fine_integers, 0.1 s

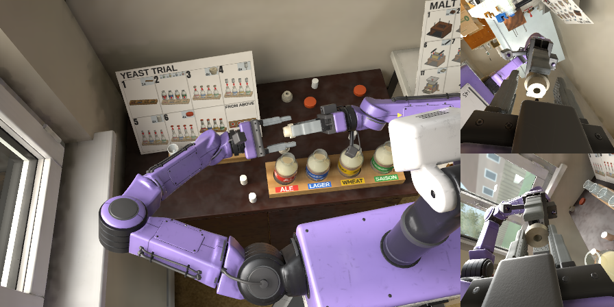R 434 88 277, -1 100 0, 58 1 -82, 35. L 433 105 276, 1 -100 0, 82 0 57, 58. Base. Camera -92 247 1193, 47 2 -88, -17 -98 -11
43355,8756,27690,-15110,-4879,-4769,3538,43297,10453,27596,14366,7567,-7431,5771,0,0,0

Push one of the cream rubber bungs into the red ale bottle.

43358,8757,27732,-15109,-4881,-4781,2539,43253,11457,27584,14376,7563,-7430,5771,3,-1,2
